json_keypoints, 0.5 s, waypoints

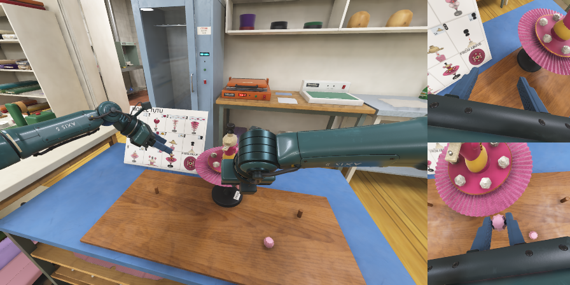R 472 64 208, 54 16 -82, 29 -96 0, 26. L 578 361 213, 51 -49 -70, -69 -73 1, 70. Base. Camera 116 28 526, 83 26 -49, 30 -95 0
{"right": {"points": [406.6, 44.7, 306.4, 465.3, 85.9, 207.5, 478.5, 42.3, 207.7]}, "left": {"points": [516.7, 420.7, 297.4, 546.8, 328.5, 213.4, 608.9, 394.1, 212.3]}, "base": [0.0, 0.0, 0.000]}

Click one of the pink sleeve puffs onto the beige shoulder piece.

{"right": {"points": [446.4, 120.1, 387.8, 514.7, 131.1, 289.2, 515.1, 111.1, 289.3]}, "left": {"points": [518.0, 422.7, 297.2, 547.4, 330.8, 212.8, 610.4, 395.6, 212.5]}, "base": [-0.1, 0.0, 0.000]}
